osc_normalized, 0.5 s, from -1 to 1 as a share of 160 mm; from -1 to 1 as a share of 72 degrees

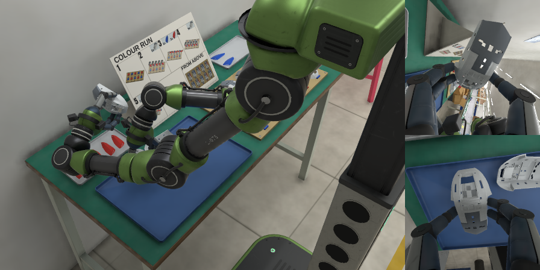R 504 209 81, 1 -1 -100, -2 -100 1, 48, tips 0 -33 145, 12 33 147, -12 33 146. L 651 177 208, 24 -95 -21, 11 -19 98, 55, tips 0 35 145, 12 -38 146, -12 -36 146. Base. Camera -189 753 1050, 45 -55 -70, -77 -64 0

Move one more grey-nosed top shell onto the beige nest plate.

[0.018, -0.387, 0.160, -0.130, -0.137, 0.219, 0.48, 0.000, 0.000, 0.000, 0.000, 0.000, 0.000, 0.000, 0.000, 0.000, 0.000, 0.000, 0.000, 0.000, 0.000, 0.000, 0.36, 0.000, 0.000, 0.000, 0.000, 0.000, 0.000, 0.000, 0.000, 0.000, 0.000, 0.000, 0.000]
